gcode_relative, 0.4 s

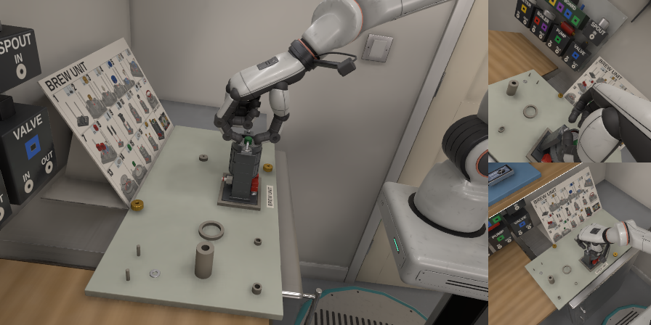R 549 88 1018, 4 1 -100, 96 28 4, 9, tips 25 45 154, 25 88 157, 9 61 105, -14 57 94, -30 55 84. Base. Camera 497 716 1342, 7 -86 -51, -98 -15 12

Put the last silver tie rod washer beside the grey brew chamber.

G91 G1 X-0.1 Y0.3 Z1.8 A0.0 B0.0 C0.0 S8.3
